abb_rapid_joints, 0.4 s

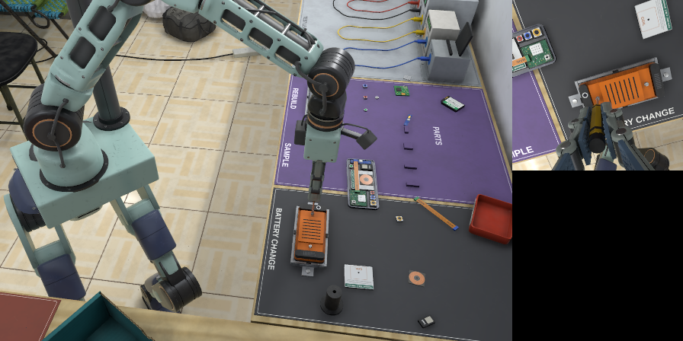R joints -65 33 -29 86 17 66 167, 408 383 110, 0 -1 -100, 72 -69 0, 13. Torso joints 248. Base. Camera 899 -98 856, -58 39 -72, 56 83 0
MoveAbsJ [-65.5,33.0,-28.9,86.1,16.6,65.5,167.1], vmax, fine, tool0;
g_MoveTo 13.5;
Set_torso [248.3];
Set_base [0.0,0.0,0.0];

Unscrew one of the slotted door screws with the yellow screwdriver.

MoveAbsJ [-65.1,33.0,-28.3,86.3,16.3,65.2,165.0], vmax, fine, tool0;
g_MoveTo 0.0;
